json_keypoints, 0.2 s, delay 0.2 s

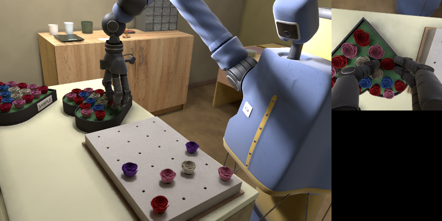R 655 -151 851, 0 3 -100, -35 93 3, 36, tips 0 -30 177, 15 29 178, -15 29 179. Base. Camera 750 730 1256, -28 -85 -44, -96 28 8
{"arm": {"points": [654.6, -154.8, 971.4, 665.1, -177.8, 850.7, 645.1, -125.1, 852.2], "thumb": [0.0, -29.9, 177.0], "index": [15.2, 28.6, 178.3], "middle": [-15.2, 29.4, 178.7]}, "base": [0.0, 0.0, 0.000]}

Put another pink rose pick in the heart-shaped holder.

{"arm": {"points": [651.7, -142.0, 1008.9, 662.3, -165.0, 888.2, 642.2, -112.1, 889.6], "thumb": [0.0, -30.2, 177.0], "index": [15.2, 28.4, 178.3], "middle": [-15.2, 28.3, 178.7]}}
